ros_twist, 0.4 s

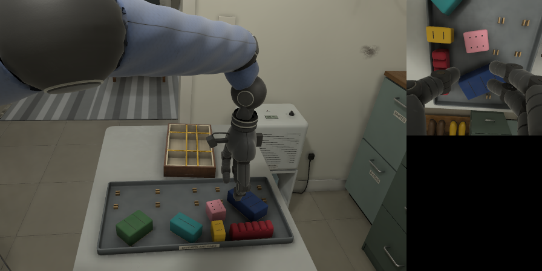R 889 -221 119, 0 1 -100, 16 99 1, 42, tips 0 -33 176, 15 32 178, -15 32 178. Base. Camera 574 -820 677, 29 80 -53, 95 -31 6

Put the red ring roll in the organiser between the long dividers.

twist: {linear: {x: 0.019, y: -0.160, z: -0.054}, angular: {x: -0.02, y: 0.00, z: 0.04}}
gripper: {position: 0.042}
thumb: {thumb_x: 0.000, thumb_y: 0.000, thumb_z: 0.000}
index: {index_x: 0.000, index_y: 0.000, index_z: 0.000}
middle: {middle_x: 0.000, middle_y: 0.000, middle_z: 0.000}
cmd_vel: {linear: {x: 0.000, y: 0.000}, angular: {z: 0.002}}
